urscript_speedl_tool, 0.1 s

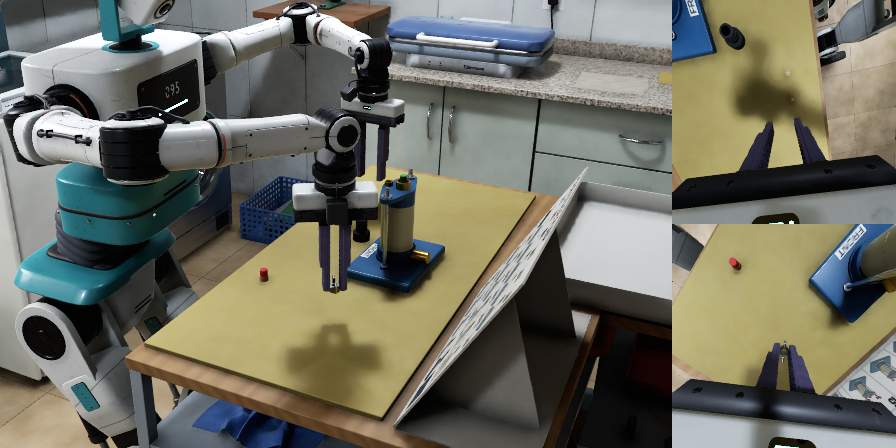R 1 635 1138, 0 100 0, 100 0 9, 16. L 79 633 1621, 0 100 0, -87 0 50, 39. Base. Camera 713, 0 42 91, 100 -1 0

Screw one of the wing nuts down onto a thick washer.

speedl(in_tool([0.082, 0.108, -0.172, 0.00, -0.04, -1.56]), a=5) # right
rq_move(254) # right
speedl(in_tool([0.000, 0.000, 0.000, 0.00, 0.00, 0.00]), a=5) # left
rq_move(178) # left
set_base([0.000, 0.000, 0.00])
